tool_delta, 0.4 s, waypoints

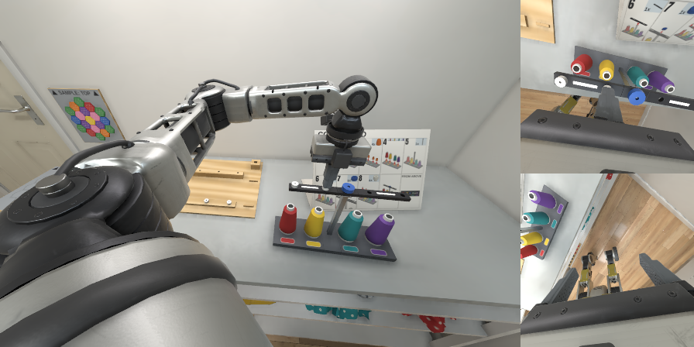R 353 157 16, 0 100 0, 65 0 -76, 110. L 173 291 336, 0 100 0, 99 0 -14, 0. Base. Head 49 38. Camera 522, 0 61 79, 100 0 0

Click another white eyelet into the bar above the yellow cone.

R501500501500500500500 L501500520501499500501 B500500500
